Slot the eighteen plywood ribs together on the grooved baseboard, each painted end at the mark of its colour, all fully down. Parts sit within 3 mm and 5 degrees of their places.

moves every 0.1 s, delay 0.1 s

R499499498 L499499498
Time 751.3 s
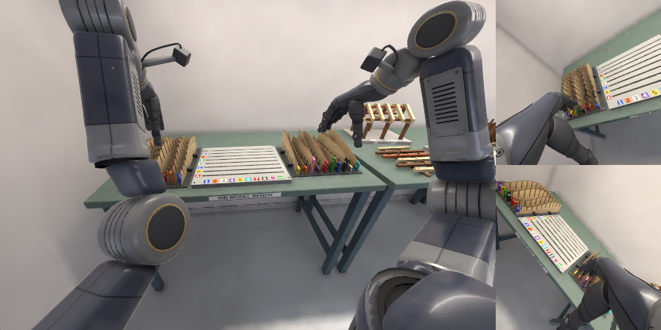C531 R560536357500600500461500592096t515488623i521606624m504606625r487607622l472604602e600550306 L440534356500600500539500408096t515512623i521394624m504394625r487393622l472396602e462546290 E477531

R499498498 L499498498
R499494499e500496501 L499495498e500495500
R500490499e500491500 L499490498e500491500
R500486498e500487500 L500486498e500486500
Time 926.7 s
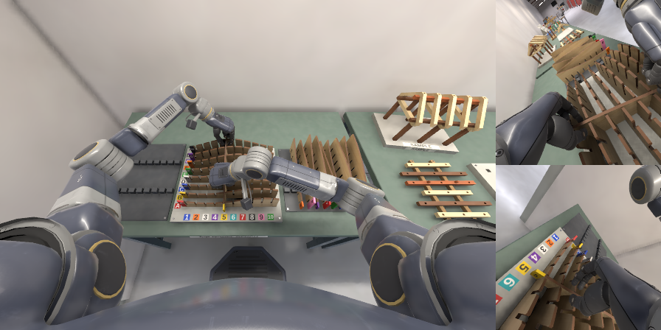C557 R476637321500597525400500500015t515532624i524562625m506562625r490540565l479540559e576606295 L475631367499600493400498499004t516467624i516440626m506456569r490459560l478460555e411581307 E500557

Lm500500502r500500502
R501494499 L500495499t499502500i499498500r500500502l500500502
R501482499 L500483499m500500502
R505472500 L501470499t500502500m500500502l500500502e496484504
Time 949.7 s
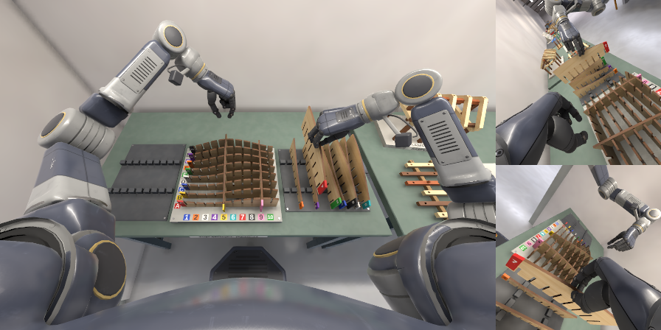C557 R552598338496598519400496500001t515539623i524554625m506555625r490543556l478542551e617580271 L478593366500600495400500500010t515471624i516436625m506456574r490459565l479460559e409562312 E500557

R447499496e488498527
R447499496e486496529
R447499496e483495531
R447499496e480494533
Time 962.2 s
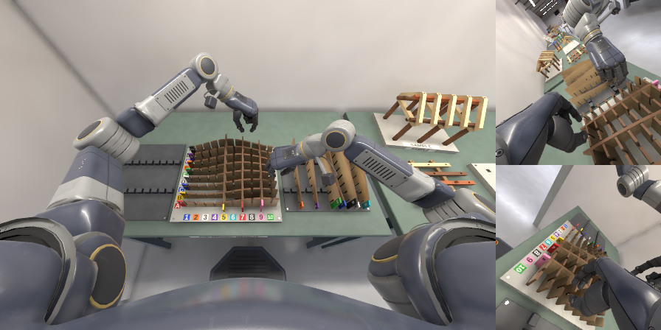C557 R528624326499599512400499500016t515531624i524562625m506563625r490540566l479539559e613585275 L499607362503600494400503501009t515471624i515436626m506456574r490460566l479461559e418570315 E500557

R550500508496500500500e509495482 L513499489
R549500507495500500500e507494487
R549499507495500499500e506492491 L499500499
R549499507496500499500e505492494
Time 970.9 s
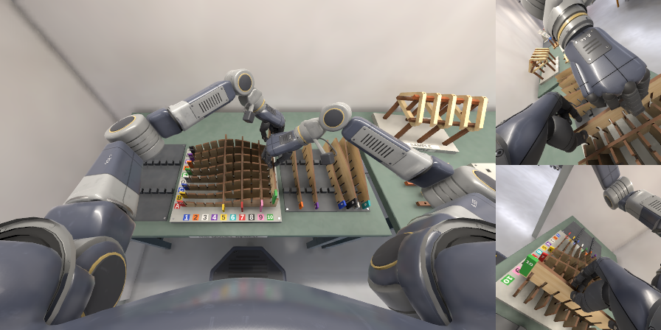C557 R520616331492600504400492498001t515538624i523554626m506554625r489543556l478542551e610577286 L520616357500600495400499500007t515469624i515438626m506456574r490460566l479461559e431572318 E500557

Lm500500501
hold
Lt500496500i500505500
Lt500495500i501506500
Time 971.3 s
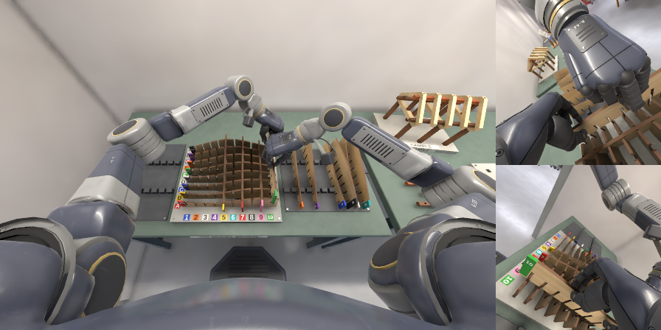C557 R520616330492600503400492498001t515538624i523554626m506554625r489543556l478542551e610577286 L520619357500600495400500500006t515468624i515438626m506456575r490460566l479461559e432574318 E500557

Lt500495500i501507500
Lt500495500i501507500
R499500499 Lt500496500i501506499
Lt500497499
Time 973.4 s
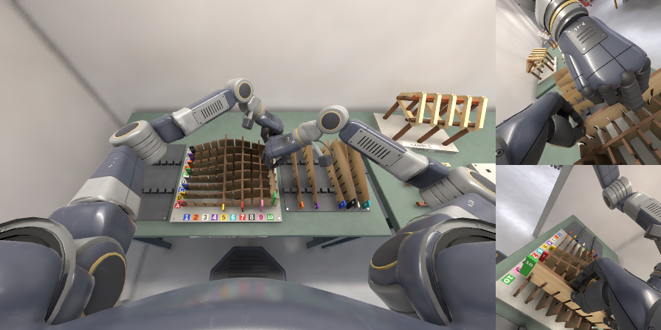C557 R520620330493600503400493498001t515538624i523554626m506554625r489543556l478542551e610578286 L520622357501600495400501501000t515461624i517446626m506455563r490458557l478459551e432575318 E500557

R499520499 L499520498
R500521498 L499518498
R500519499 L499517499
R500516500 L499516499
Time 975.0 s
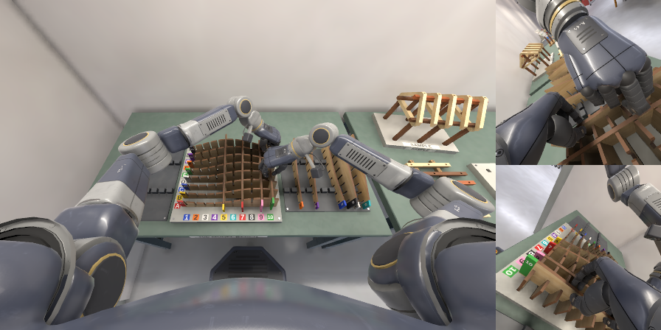C557 R520633330493600503400493498012t515534624i523561626m506560625r490541561l478540555e608585283 L520635357501600495400501501000t515461624i517446626m506455563r490458556l478458551e433582315 E500557

Rl500500504
R500498498i500499500r500500504
R500491497500501499500t500501500r500500502
R499484495t500503500i500497500m500498500r500501502e503489504
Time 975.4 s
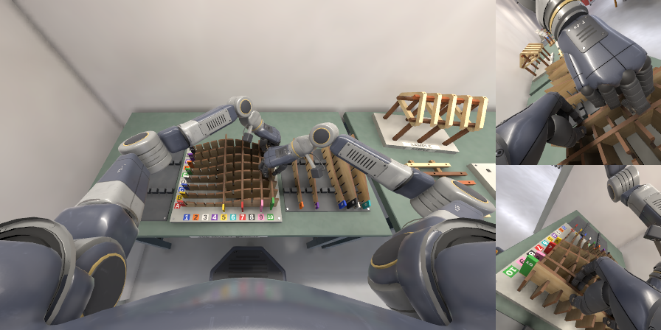C557 R520632330493600503400493498013t515533625i523560626m506560625r490540565l478539559e608585283 L520635357501600495400501501000t515461624i517446626m506455563r490458556l478458551e433582315 E500557

R499486490499500498500t501506498i500498499m500498499l501500500
R500492486498501497500t500504500i500496500m500497500
R500496484497501497500t500504499i500498500m500499500
R500497484497501497500t500507498i500496499m500497499r500500497l500500498
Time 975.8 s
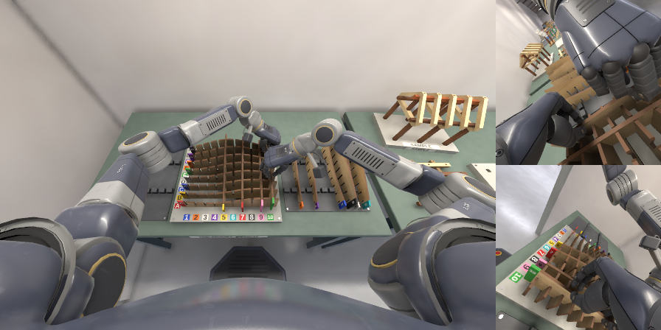C557 R520627326497600501400497500005t515537624i523557625m506558625r490540566l479539559e610581283 L520635357501600495400501501000t515461624i517446626m506455563r490458556l478458551e433582315 E500557

R500502487498501497500t500503500i500495500m500496500r499500500l500499500
R500506491 L499500498
R500510494499500499500t500500501i500496500m500497501l500500501 L499504498500499500500
R499511497t500502501m500496501 L498508498
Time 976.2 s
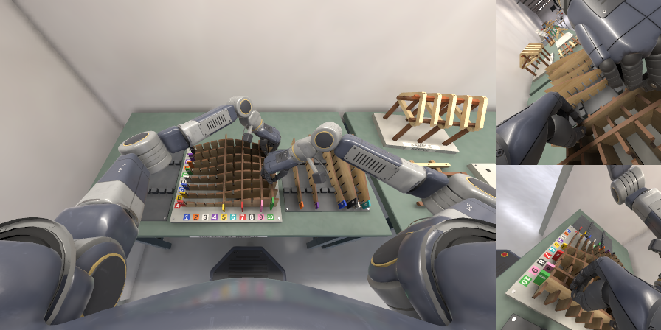C557 R521629321500600499400500501000t515541624i523553626m506554625r490540566l479539559e611580283 L520635357501600495400501501000t515461624i517446626m506455563r490458556l478458551e433582315 E500557

R499512498t500505498i500497499m500498499r500500499 L498510498
R500512499t501513495i498493497m500495497r500500497l500500498e499503500 L499510499
R500512499t501514494i498492497m499495497l501500497 L499510499
R500513499t500503499i499496499m500499500r500500497l501501497 L499510498
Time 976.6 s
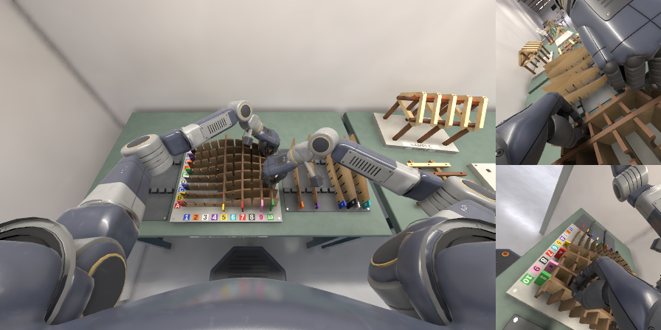C557 R521634321500600498400500501000t515544623i524551625m506551624r490540564l478539558e611582282 L520640358501600495400501500000t515461624i517446626m506455563r490458556l478458551e434584315 E500557

R501509499r500500497l501501497 L499506498
Rt501502500r500500497 Lt503486495i502515494r500499500
R501502500t501510497i499495498m500497499r500501498l500500498 L499502499t501495498i501505498r500499500
R501499500t502514495i498493497m500496498l500500499 L499501499t500501500i500499500r500501500
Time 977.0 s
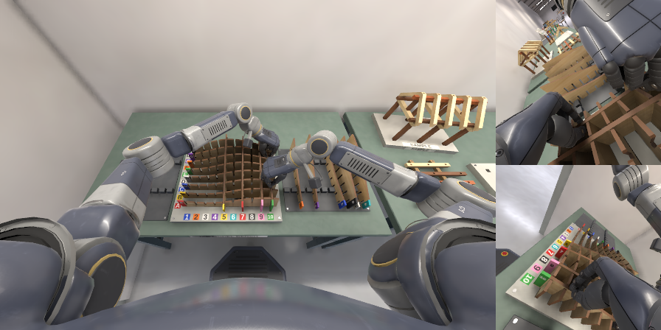C557 R521635322500600498400500501000t515542624i524550625m506551624r490540561l479540555e611583282 L520641358501600495400501500000t515461624i516446626m506455563r490457556l478458551e435585315 E500557

R501496500t501509497i499496499m500498499r500501501l500500501 L499500499t500502500i500498500r500501500
R501492499t500500499i499501499m500502500r500500502 L499499499t500503500i500497500
R500490498t500488501i501509500m500511501 L499497499t500504500i500496500
R499492498t500488501i500511501r500500502l500500502
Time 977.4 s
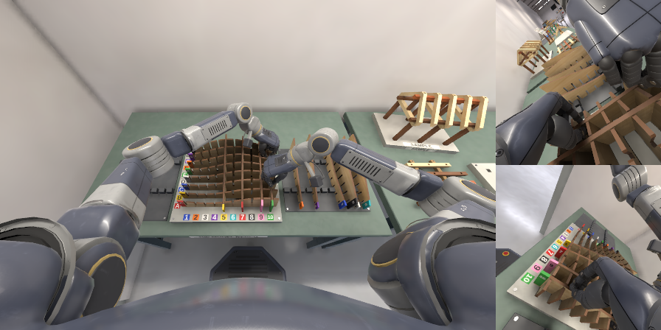C557 R521633321500600498400500501000t515543624i524551625m507552624r490541562l478540555e610582282 L520641357500600494400500501000t515464624i517443626m506455563r490458556l478458551e434585314 E500557

Rt500490501i500510501r500500502 Lt500501500i499497500m500501503r500501502l500501502
R499498499i499505500r500500502 Lt500500501m500502504r500501503l500501503
Rr500500502l500500502 Lm500503505r500501503
Rr500500502 Lt500501500m500500506r500501506l501502505
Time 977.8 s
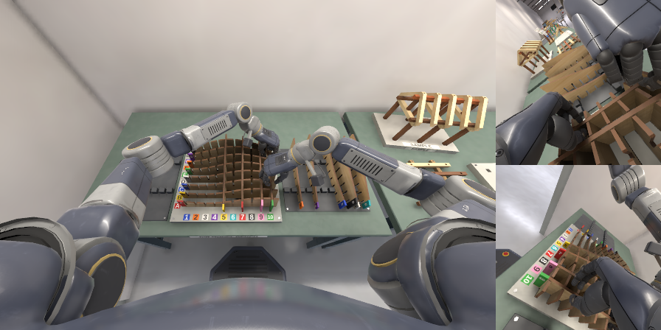C557 R521632321500600498400500500015t515532625i524562626m507562625r490541564l478540557e611581282 L520641357500600495400501500003t515466624i516440626m506457566r490459558l478459553e434585314 E500557

hold
Rl501499501 Lm500499503l500500503
R500498499 L499497499t500502500i500498500m500500502r500500502l500500502
R503488500 L499486499m500500502r500500502
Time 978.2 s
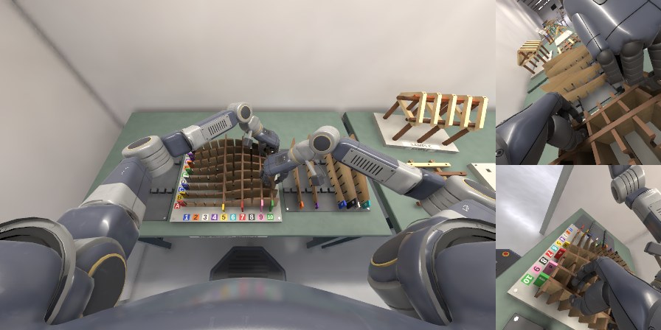C557 R521632321500600498400500500016t515531625i523562626m507562625r490541566l478540559e611581282 L520641357500600495400501500004t515467624i516439626m506457571r490460564l478460557e434585314 E500557

R509478501501500500500 L499473499m500500502r500500502e496487505
R524480504e511488488 L499464498m500500502l501500501e495482506
R540488507501500500500e514491478 L499459498t500501500l501500501e496480506
R548495508501500500500e514496473 L500457498e497480506
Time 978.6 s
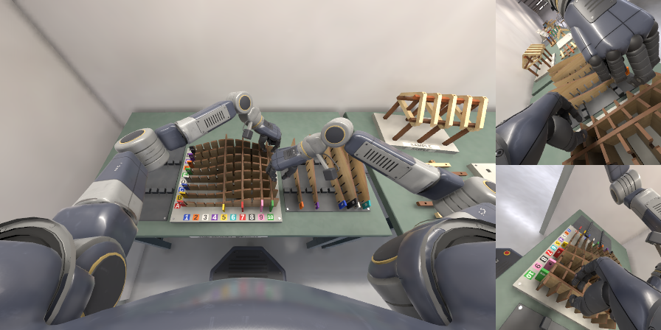C557 R529625323500600499400500501016t515531625i523562626m507562625r490541566l479539559e614578279 L520629357501600495400501500006t515468624i516438626m507457574r490460566l479461559e433580316 E500557

R549499508501500500500e511498475 L500458499l500500501e499480506
R548500509501500500500e508498478 L500457499e500479506
R547499509502500499500e506498482 L498457499i499499500e500479505
R547499509e505497485 L495459500e499480504
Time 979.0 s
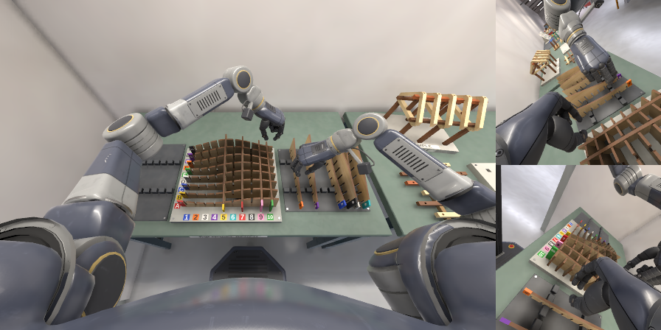C557 R550624327499600501400499501016t515531625i523562626m507562625r490541566l479539559e619577268 L520610357501600495400501500007t515469624i516437626m507457574r490460566l479461560e431571319 E500557

R548499509501499499500e504496489 L489462501t500501500e497481502
R548499509501499500500e503496492 L478474504e489488499
R548500508501500500500e503495494 L467486508i500499500
R547500509501500499500 L461495509
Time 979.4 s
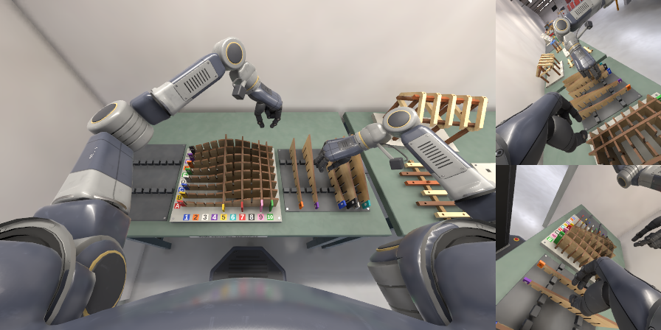C557 R574624332499600503400499500016t515531625i523562626m507562625r490541566l479539559e621575261 L511596360500600495400501500008t515470624i515437626m507457574r490460566l479461560e426563319 E500557

R547499509502500499500 L460498509500499500500t500501500
R546502508e500497504 L460500509
R544506508501500499500e500495507 L462500509i500499500
R531513505e499498508 L466500508
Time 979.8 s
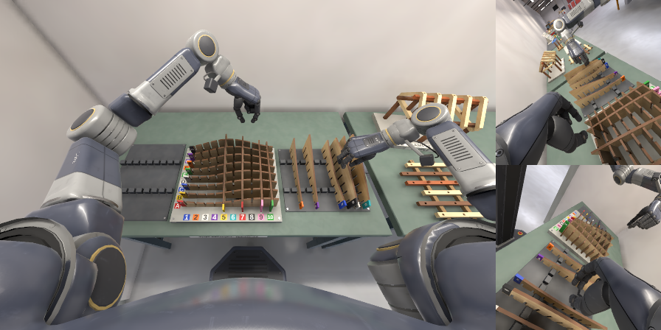C557 R595625336500600505400500500016t515531625i523562626m507562625r490541566l479539559e622573261 L495596364501600495400501499010t515471624i515436626m507457574r490460566l479461560e417564316 E500557

R516518502 L472500506
R505512501 L483500503
hold
hold
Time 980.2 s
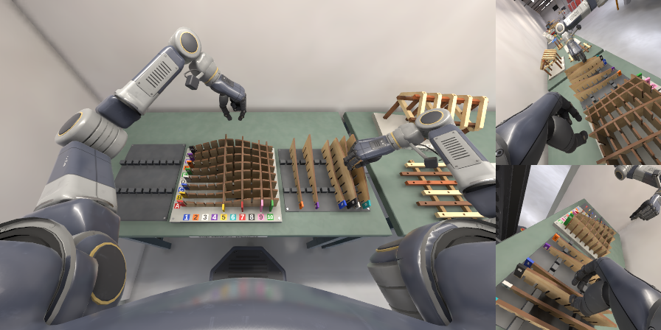C557 R600630337500600505400500500016t515531625i523562626m507562625r490541566l479539559e621575262 L487596366501600495400501500010t515471624i515436626m507457574r490460566l479461560e414565314 E500557

hold
R499500498
L499499499501500500500
R499504499
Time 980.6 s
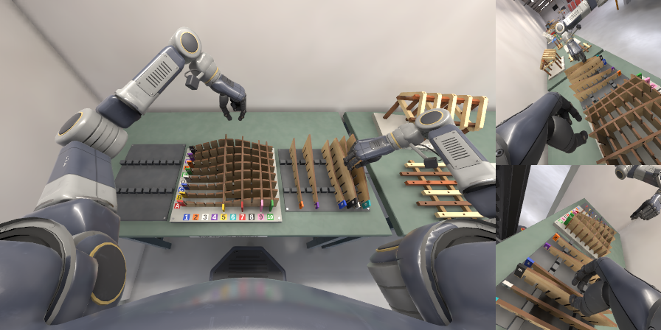C557 R600630337500600505400500500016t515531625i523562626m507562625r490541566l479539559e621575262 L487596366500600495400500500010t515471624i515435626m507457574r490460566l479461560e414565314 E500557

R499512500
R499517499
R499517499
R499512499
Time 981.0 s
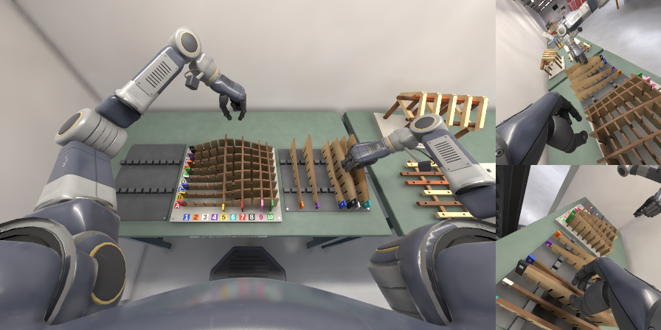C557 R600636337500600505400500500016t515531625i523562626m507562625r490541566l479539559e620577263 L487596366500600496400500500010t515471624i515435626m507457574r490460566l479461560e414565314 E500557

R499505499
hold
hold
Rt500506500i500494500m500495500
hold
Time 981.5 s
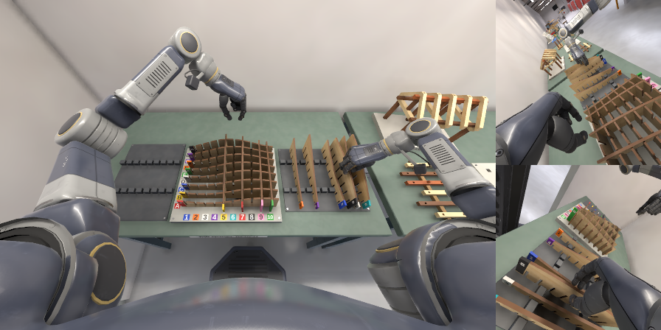C557 R600638337500600505400500500014t515532625i523561626m507561625r490541566l479539559e619579263 L487596366500600496400500500010t515471624i515435626m507457574r490460566l479461560e414565314 E500557

Ri500494500m500495500
Rt500505500i500494500m500495500
Rt500505500i500494500m500495500
Rt500500499i500498500m500494500
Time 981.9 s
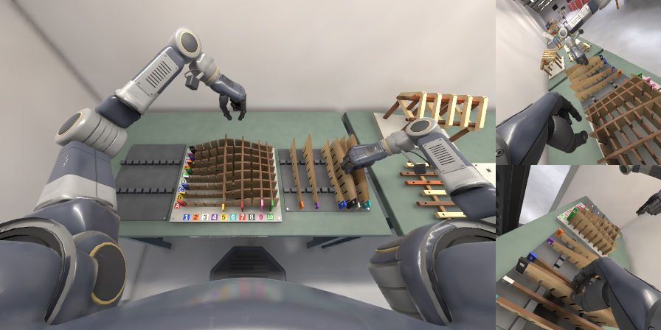C557 R600638337500600505400500500004t515537625i524555626m507556626r490541566l479539559e619579263 L487596366500600496400500500010t515471624i515435626m507457574r490460566l479461560e414565314 E500557

Rt501508497i499495498m499497498
Rt502517493i498493496m499495496r500500497l500500498
Rt502524491i498490496m499493495
Rr500500497l501500497
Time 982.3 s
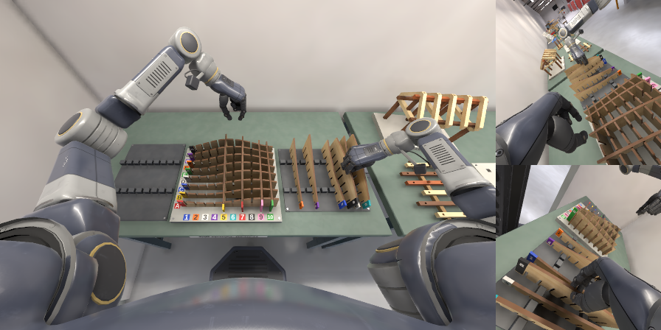C557 R600638337500600505400500500001t515538624i524554626m506554625r490541564l479539558e619579263 L487596366500600496400500500010t515471624i515435626m507457574r490460566l479461560e414565314 E500557

Rt502520492i498490496r500500497
Ri497489495l501501498
Rr500500497l500500498
hold
Rr500501497l500500498
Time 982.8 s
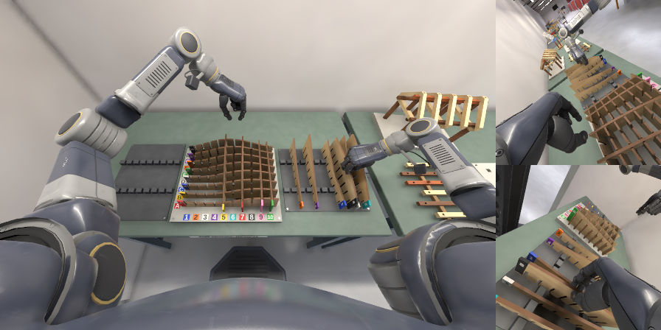C557 R600638337500600505400500500001t515539624i524554626m507555625r490540560l479540555e619579263 L487596366500600496400500500010t515471624i515435626m507457574r490460566l479461560e414565314 E500557

hold
Rr500501497l500501498
R498498499
hold
Rr499501499l500501499
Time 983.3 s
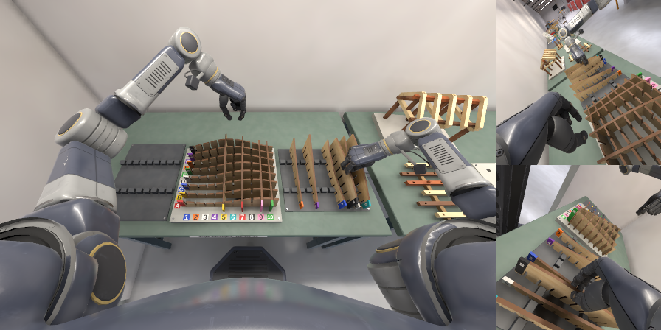C557 R599638337500600505400500500001t515539624i524554626m507555625r490541557l478540552e619579263 L487596366500600496400500500010t515471624i515435626m507457574r490460566l479461560e414565314 E500557

hold
hold
R499489499
R500478498501500501500e504489499
R500466498504500503500e505488494
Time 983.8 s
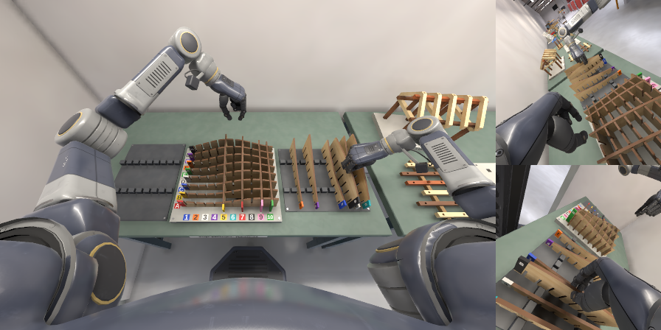C557 R599635337500600505400500500001t515539624i524554626m507555625r490542556l478541551e620578263 L487596366500600496400500500010t515471624i515435626m507457574r490460566l479461560e414565314 E500557

R500457497506500504500e505489490
R500450497505500504500m499490495r500501499e506484493
R499447498503501502500e506479498
R497446499e505476502
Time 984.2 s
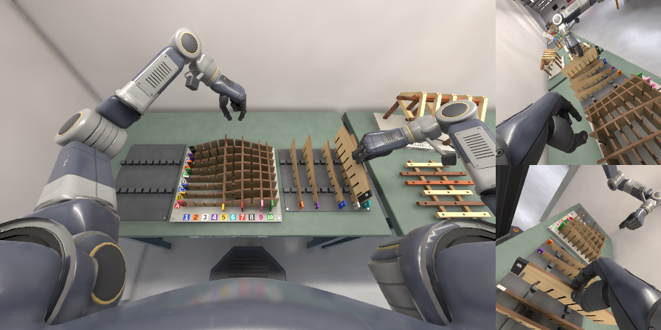C557 R600616337495599512400495500001t515539624i524554625m507555625r490543556l478541551e622572259 L487596366500600496400500500010t515471624i515435626m507457574r490460566l479461560e413565314 E500557

R491449499e503478504
R474464498e502485503
R456480497e500496504
R448492497e499502505
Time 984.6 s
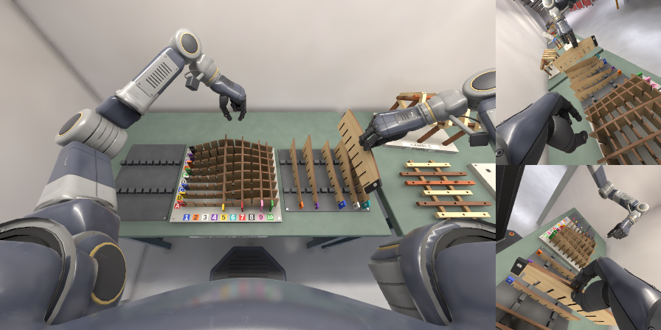C557 R592599337495599513400495501001t515539624i524554625m507555625r490543556l478541551e624563259 L487596366500600496400500500010t515471624i515435626m507457574r490460566l479461560e413564314 E500557

R446497497501500501500e498503508 L499499498500500500500
R445499496e497502512
R445499497e497501514
R445499497e496499518 L499500499
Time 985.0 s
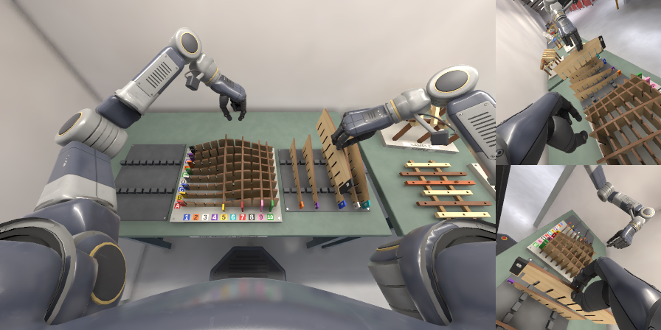C557 R569597336495599513400495500001t515539624i524554625m507555625r490543556l478541551e623564262 L487596366500600495400500500010t515471624i515435626m507457574r490460566l479461560e414565314 E500557

R445499496e494497523
R445499496e493496525
R446498497e489495531
R446498497e487494533
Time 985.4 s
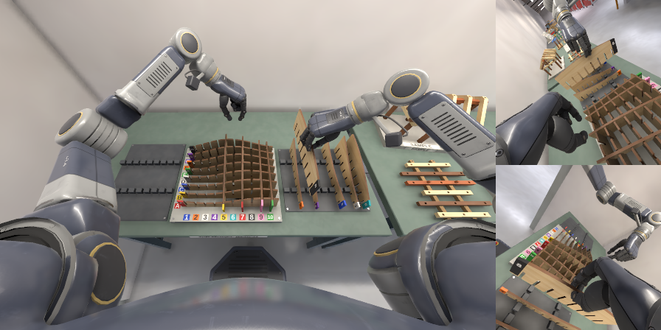C557 R545597335495599513400495500001t515539624i524554625m507555625r490543556l478541551e621563271 L487596366500600495400500500010t515471624i515435626m507457574r490460566l479461560e414565314 E500557

R445499496e484494535
R446499496e480491537
R446499497e477489538
R447500497e473490538
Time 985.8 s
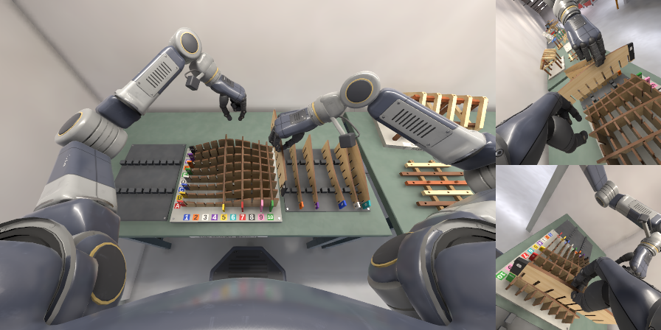C557 R519597334495599513400495500001t515539624i524554625m507555625r490543556l478541551e612557290 L487596366500600495400500500010t515471624i515435626m507457574r490460566l479461560e414565314 E500557

R451502497e473492534
R464507497e478499524
R479512497e486502514
R491509498 Le501498501
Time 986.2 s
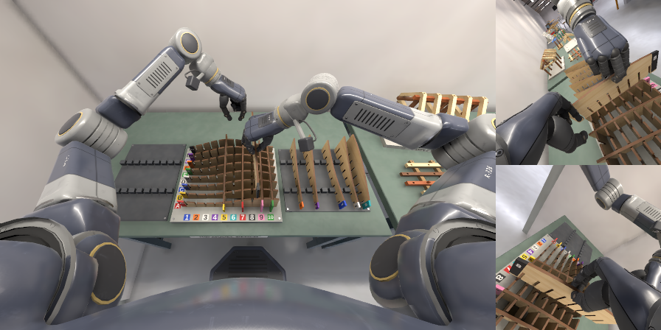C557 R504600333495599513400495500001t515539624i524554625m507555625r490543556l478541551e605556299 L487596366500600495400500500010t515471624i515435626m507457574r490460566l479461560e414565314 E500557

hold
hold
Rt504519492m499490494
hold
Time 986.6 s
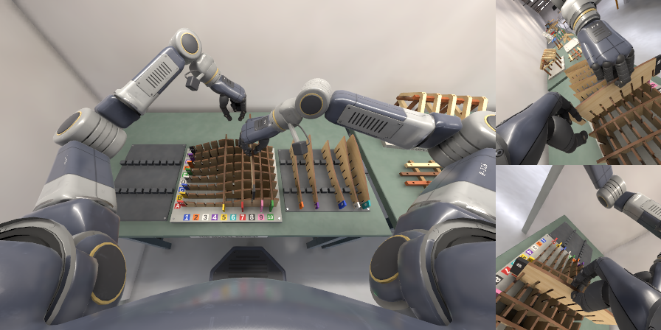C557 R502602333495599513400495501001t515539624i524554625m507555625r490543556l478541551e603555301 L487596366500600495400500500010t515471624i515435626m507457574r490460566l479461560e414564314 E500557

hold
hold
hold
R501500499
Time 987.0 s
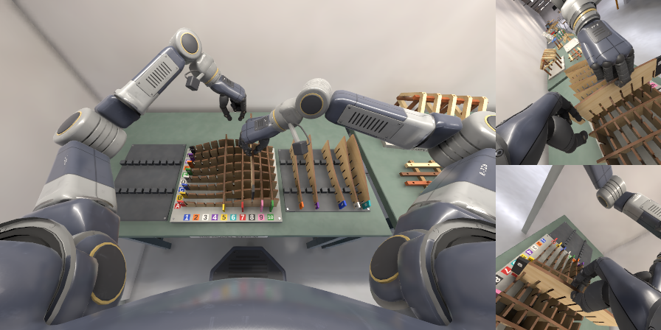C557 R502602333495599513400494501001t515539624i524554625m507555625r490543556l478541551e603555301 L487596366500600495400500500010t515471624i515435626m507457574r490460566l479461560e414564314 E500557

hold
hold
hold
R500506498499500499500 L512498499
